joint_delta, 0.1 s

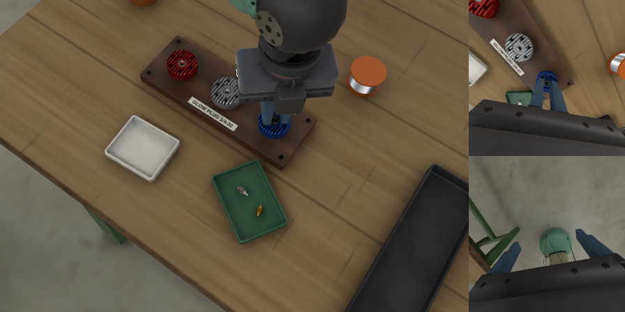R joints 105 31 -83 112 -73 98 -97, 641 4 236, 0 0 -100, 0 -100 0, 110. L joints 116 77 -119 87 96 -87 -36, 721 737 50, 0 0 -100, 69 73 0, 13. Torso joints 540. Camera 873 446 619, -25 33 -91, 76 65 3

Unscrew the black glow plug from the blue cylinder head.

R499500500501499499500500 L495500505501499499206500 T501
